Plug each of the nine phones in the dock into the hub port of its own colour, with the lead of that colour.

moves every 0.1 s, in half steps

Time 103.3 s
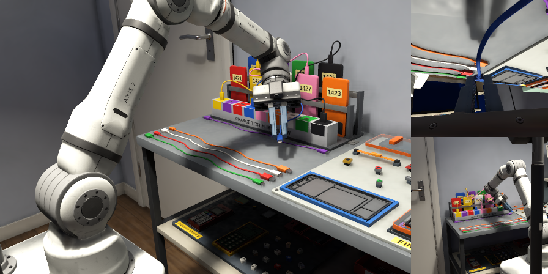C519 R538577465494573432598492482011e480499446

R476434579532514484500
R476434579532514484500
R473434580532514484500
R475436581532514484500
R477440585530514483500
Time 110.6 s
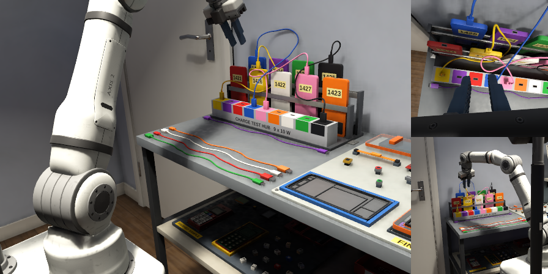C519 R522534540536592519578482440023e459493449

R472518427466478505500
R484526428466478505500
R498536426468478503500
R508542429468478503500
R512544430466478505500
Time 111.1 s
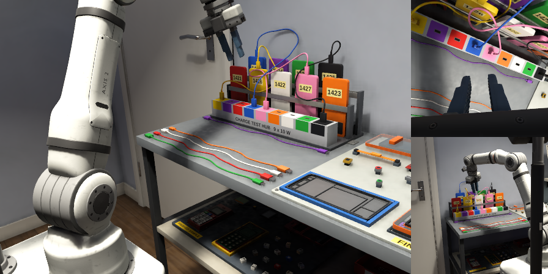C519 R520542522531595498589470464023e457489442

R514546431466478505500
R512546430468478503500
R514546428468478503500
R514546428468478503500
R514546431466478505500
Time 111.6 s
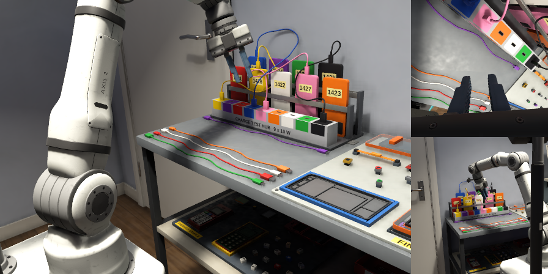C519 R524554504530592477594467492023e458488439

R512544430468478503500
R514544428468478503500
R512542427468476503500
R512540427468478506500
R510540426468478503500
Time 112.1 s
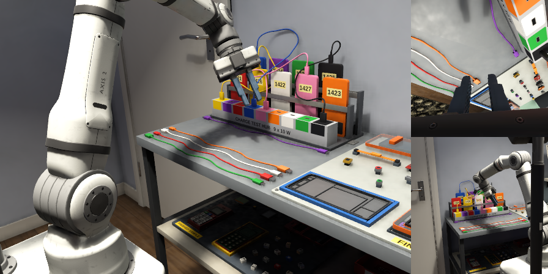C519 R527564488533585460594471517023e458488437

R512538424468478503500
R509536424468478503500
R512536424468478503500
R510536423468478503500
R509536424469478505500
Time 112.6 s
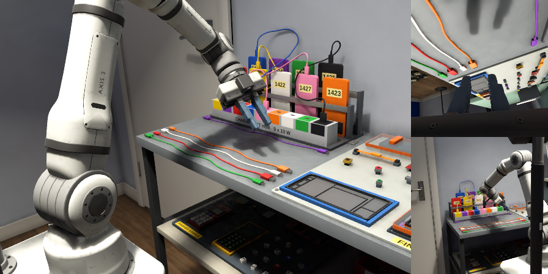C519 R530575466541571443588484544023e458487435

R510536433469478505500
R511538441469478505500
R512540464473482503500
R509538484479486502500
R506528499486490502500
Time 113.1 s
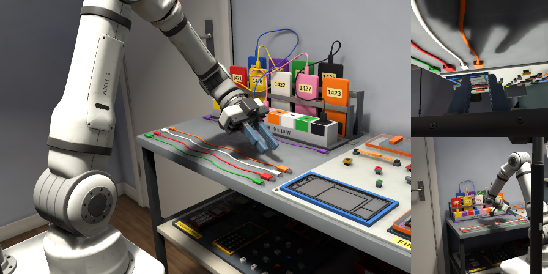C519 R532584456549559436581498559023e462489438

R504516501
R503504500497498500500
hold
hold
R507504490
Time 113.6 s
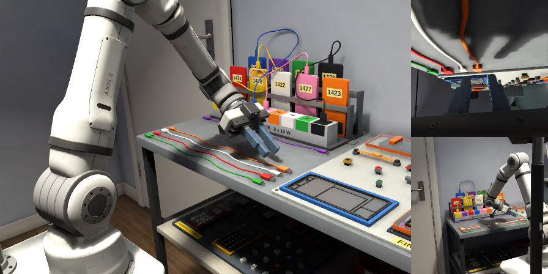C519 R533586456550557435579500561023e463490440

R514508481
R521514468500502500500
R525516466
R521520471500502500500
R513522482
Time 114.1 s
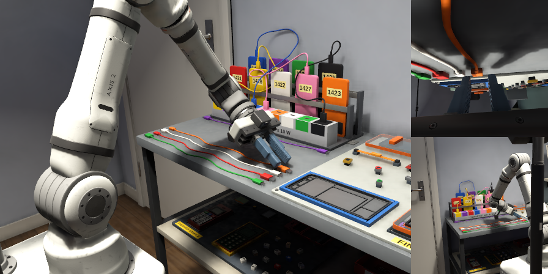C519 R538590449549557434580500560023e466490438

R506518492
R502510497
hold
hold
R500502497500500500477
hold
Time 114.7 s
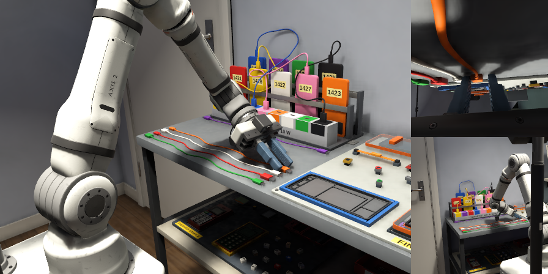C519 R539592448550557434580500560020e467491439

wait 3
R500502500
hold
hold
R500494500503502500500
R500484500504504501500
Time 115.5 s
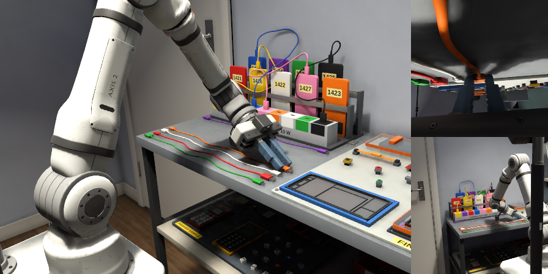C519 R539592448549557434580500560015e467491439

R499466504511508498500
R498454509518512499500
R498446513525516496500
R500444517530520497500
R498442519531522495500
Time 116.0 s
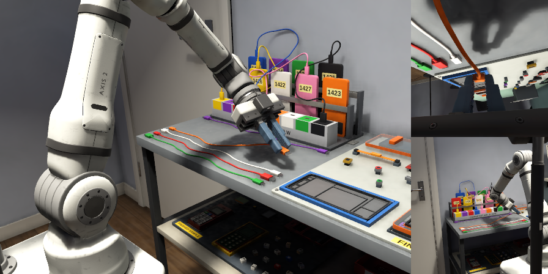C519 R539581451543567440586489549015e462487431

R498442519531524495500
R498442519532524497500
R500444520532522497500
R501448526532522497500
R501456533531522495500
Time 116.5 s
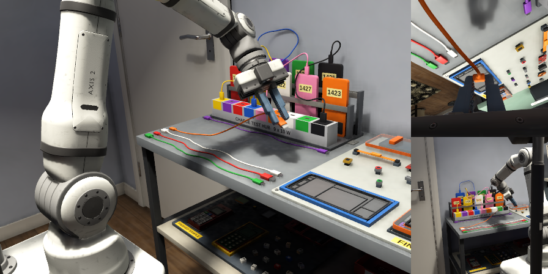C519 R538566456535581453593475526015e456484424

R502466544531522495500
R503472550532522497500
R505474554534522495500
R505474554534524495500
R504474555532524497500
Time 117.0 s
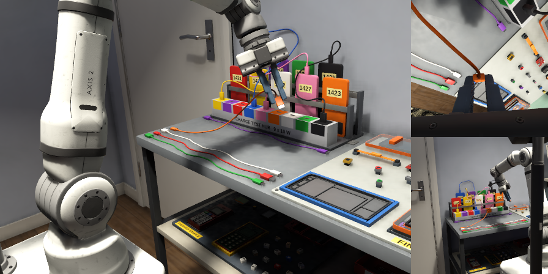C519 R539558468530591472595468498015e456483423

R504476555532522497500
R504476555532522497500
R502476554532522494500
R502476554531522495500
R502480554532522497500
